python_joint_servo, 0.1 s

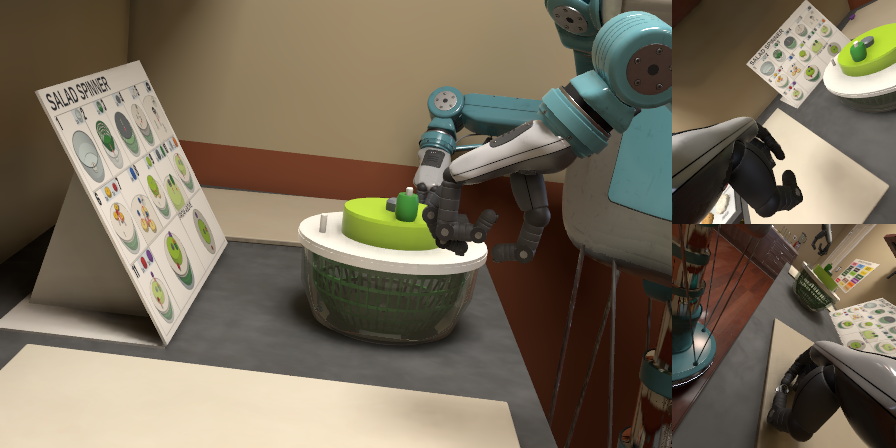R joints -48 8 70 104 86 -88 -91, 16 -499 9, 0 -1 -100, 88 47 -1, 4, tips 18 32 107, 18 58 108, 7 44 74. L joints 61 13 -43 74 57 -76 -16, 571 47 175, 0 0 -100, -57 82 0, 10, tips 18 -29 107, 18 -65 108, 7 -44 74. Torso joints 427. Base. Camera 1218 541 402, -67 -70 -25, -74 66 11
right.servo_j([-0.834, 0.133, 1.219, 1.809, 1.496, -1.532, -1.580])
right.gripper.move(0.004)
right.move_thumb(0.018, 0.032, 0.107)
right.move_index(0.018, 0.058, 0.108)
right.move_middle(0.007, 0.044, 0.074)
left.servo_j([1.063, 0.232, -0.759, 1.286, 0.986, -1.321, -0.283])
left.gripper.move(0.010)
left.move_thumb(0.018, -0.029, 0.107)
left.move_index(0.018, -0.065, 0.108)
left.move_middle(0.007, -0.044, 0.074)
torso.move(0.427)
base.move(0.000, 0.000, 0.000)

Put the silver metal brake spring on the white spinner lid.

right.gripper.move(0.000)
right.move_thumb(0.018, 0.037, 0.104)
right.move_index(0.019, 0.053, 0.105)
right.move_middle(0.007, 0.044, 0.072)
left.move_thumb(0.018, -0.030, 0.107)
base.move(0.000, 0.000, 0.001)
